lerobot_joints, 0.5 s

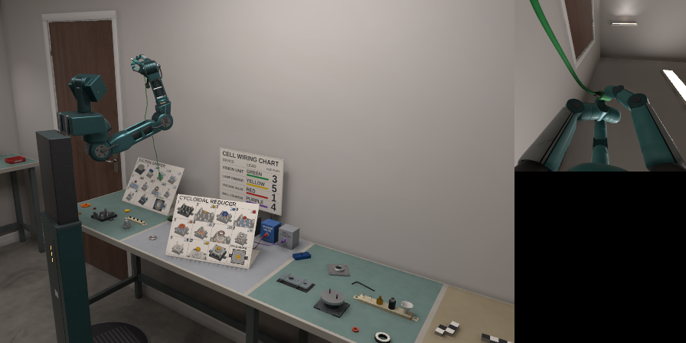R joints 7 103 95 70 -104 -41, 399 205 1742, -7 97 24, -85 -18 49, 16, tips 0 22 125, 14 8 156, -10 6 153. Torso joints 715. Base. Camera -640 -1905 1805, 65 71 -28, 74 -67 3
{"j1.pos": 6.7, "j2.pos": 103.4, "j3.pos": 94.6, "j4.pos": 70.2, "j5.pos": -104.2, "j6.pos": -40.8, "grip.pos": 11, "thumb_x.pos": 0.0, "thumb_y.pos": 22.0, "thumb_z.pos": 124.7, "index_x.pos": 13.9, "index_y.pos": 8.0, "index_z.pos": 155.8, "middle_x.pos": -9.7, "middle_y.pos": 5.6, "middle_z.pos": 153.2, "t1.pos": 714.8, "forward.pos": 0.0, "left.pos": 0.0, "turn_left.pos": 0.0}

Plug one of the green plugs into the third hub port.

{"j1.pos": 6.8, "j2.pos": 103.4, "j3.pos": 94.7, "j4.pos": 70.3, "j5.pos": -104.2, "j6.pos": -40.8, "grip.pos": 1, "thumb_x.pos": 0.0, "thumb_y.pos": 21.6, "thumb_z.pos": 124.5, "index_x.pos": 0.6, "index_y.pos": 1.0, "index_z.pos": 149.3, "middle_x.pos": 2.9, "middle_y.pos": -1.6, "middle_z.pos": 146.1, "t1.pos": 714.8, "forward.pos": -0.1, "left.pos": 0.0, "turn_left.pos": 0.0}
